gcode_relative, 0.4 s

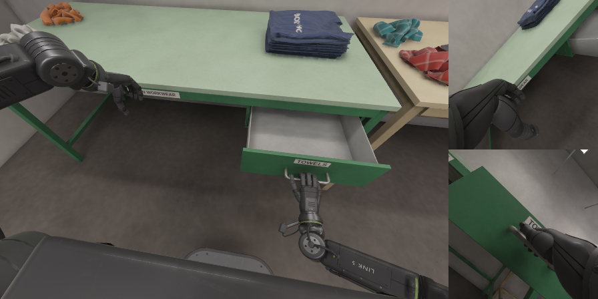R 425 -208 627, 81 0 -58, 58 1 81, 0, tips 54 80 67, 20 70 89, 4 71 94, -11 69 90, -27 79 90. L 487 335 862, 1 0 -100, -99 15 -1, 51, tips 12 -8 105, 18 -71 105, 3 -71 105, -11 -71 102, -23 -73 92. Base. Head 9 54. Camera 125 12 1205, 57 9 -81, 15 -99 0

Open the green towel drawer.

T1 G91 G1 X-7.3 Y-0.4 Z0.1
T1 M100 (little) -1.4 0.0 0.0
